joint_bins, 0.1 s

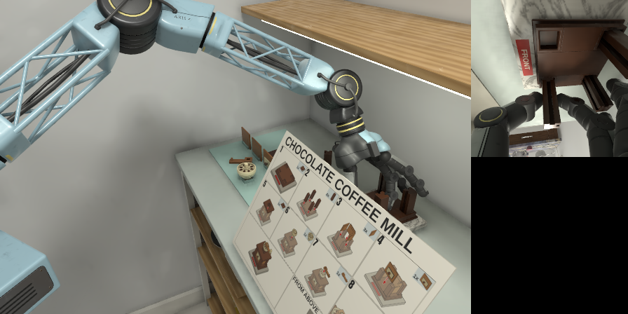R joints 4 63 -48 77 16 47 -1, 695 -545 879, -19 -47 -86, 79 -60 15, 16, tips 0 -21 175, 30 95 176, 0 18 178, -30 95 176. Torso joints 473. Base. Camera -17 -640 1438, 71 47 -52, 51 -85 -8

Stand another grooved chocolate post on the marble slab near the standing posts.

129 128 128 127 128 129 128 1 128 128 128 128 128 128 128 128 128 128 128 128 128 128 128 128
